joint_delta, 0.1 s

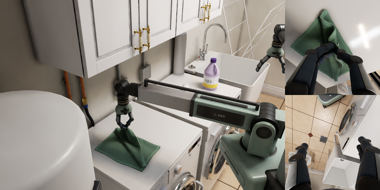R joints 2 112 143 0 -112 -70, 573 -184 286, 0 0 -100, 37 93 0, 126, tips 0 -75 146, 12 74 147, -12 74 147. L joints 57 91 239 0 -91 42, 407 724 91, 0 -1 -100, 17 -99 1, 0, tips 0 10 146, 12 -4 146, -12 -4 147. Torso joints 663. Camera -710 767 931, 86 -11 -50, -13 -99 -1

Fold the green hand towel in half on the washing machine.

L532508513499524618500t500468480i500523487m500525486
